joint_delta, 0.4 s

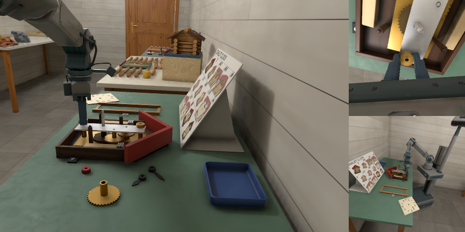R joints 43 59 79 117 -65 68 -109, 488 92 895, -1 0 -100, -8 -100 0, 24. Torso joints 496. Base. Camera 414 -680 1186, 41 84 -35, 90 -42 5

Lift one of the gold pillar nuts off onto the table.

R512548547500466553161476 B500500500
